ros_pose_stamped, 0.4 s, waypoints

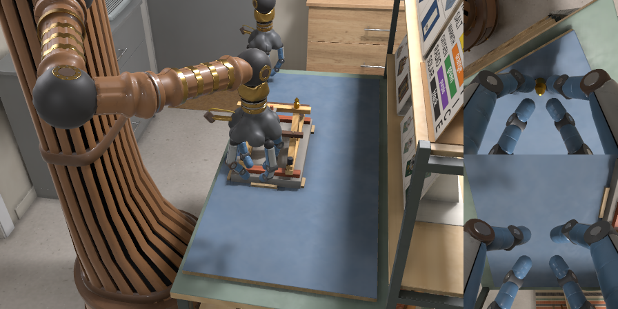R 546 -336 222, 0 0 -100, 71 71 0, 42, tips 0 -31 178, 30 0 179, 0 30 179, -31 0 179. L 427 445 57, 0 -1 -100, -27 96 -1, 29, tips 0 24 179, 23 0 178, 0 -24 179, -24 0 179. Base. Camera 759 -1334 1052, -21 76 -61, 97 22 -5
right_pose: {position: {x: 0.5458, y: -0.3364, z: 0.2215}, orientation: {x: 0.382, y: 0.924, z: -0.001, w: 0.001}}
right_gripper: {position: 0.0415}
right_thumb: {thumb_x: 0.0000, thumb_y: -0.0308, thumb_z: 0.1784}
right_index: {index_x: 0.0303, index_y: 0.0000, index_z: 0.1787}
right_middle: {middle_x: 0.0001, middle_y: 0.0304, middle_z: 0.1790}
right_ring: {ring_x: -0.0310, ring_y: -0.0001, ring_z: 0.1789}
left_pose: {position: {x: 0.4271, y: 0.4449, z: 0.0572}, orientation: {x: 0.134, y: -0.991, z: 0.003, w: 0.000}}
left_gripper: {position: 0.0287}
left_thumb: {thumb_x: 0.0000, thumb_y: 0.0240, thumb_z: 0.1788}
left_index: {index_x: 0.0232, index_y: 0.0002, index_z: 0.1783}
left_middle: {middle_x: 0.0003, middle_y: -0.0242, middle_z: 0.1787}
left_ring: {ring_x: -0.0236, ring_y: 0.0004, ring_z: 0.1786}
base: {forward: 0.0000, left: 0.0000, turn_left: 0.000}

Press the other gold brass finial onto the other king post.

right_pose: {position: {x: 0.5463, y: -0.3367, z: 0.2212}, orientation: {x: 0.382, y: 0.924, z: 0.000, w: 0.001}}
right_gripper: {position: 0.0419}
right_thumb: {thumb_x: 0.0000, thumb_y: -0.0309, thumb_z: 0.1784}
right_index: {index_x: 0.0306, index_y: -0.0001, index_z: 0.1788}
right_middle: {middle_x: 0.0001, middle_y: 0.0306, middle_z: 0.1792}
right_ring: {ring_x: -0.0311, ring_y: -0.0001, ring_z: 0.1788}
left_pose: {position: {x: 0.4273, y: 0.4448, z: 0.0439}, orientation: {x: 0.134, y: -0.991, z: 0.002, w: -0.001}}
left_gripper: {position: 0.0288}
left_thumb: {thumb_x: 0.0000, thumb_y: 0.0245, thumb_z: 0.1788}
left_index: {index_x: 0.0235, index_y: 0.0001, index_z: 0.1785}
left_middle: {middle_x: 0.0003, middle_y: -0.0249, middle_z: 0.1784}
left_ring: {ring_x: -0.0241, ring_y: 0.0004, ring_z: 0.1786}
